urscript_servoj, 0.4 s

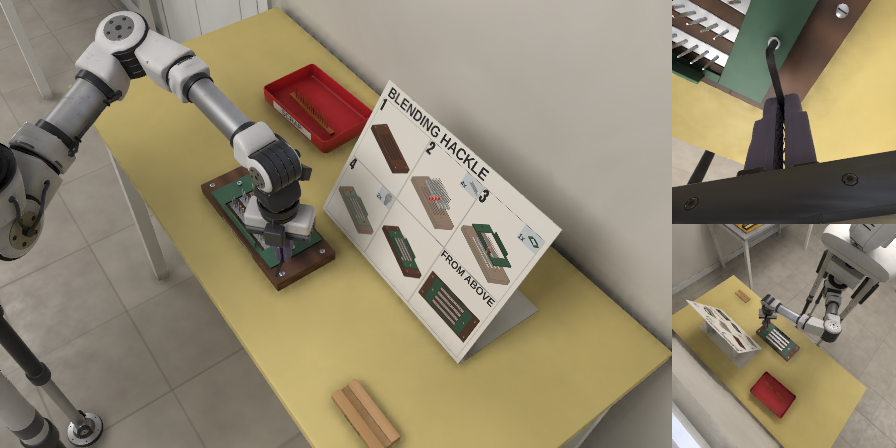R joints -32 107 91 117 76 82 -126, 624 -200 72, 0 1 -100, 67 -74 0, 4. Torso joints 558. Base. Camera 298 -818 1008, 37 51 -78, 81 -58 0
servoj([-0.5515, 1.8615, 1.5951, 2.0411, 1.3230, 1.4248, -2.2013])
rq_move(246)
set_torso([0.558])
set_base([0.000, 0.000, 0.0000])

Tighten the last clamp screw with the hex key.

servoj([-0.5623, 1.8413, 1.5825, 2.0509, 1.3309, 1.4478, -2.1349])
rq_move(255)
set_base([0.000, 0.000, 0.0003])
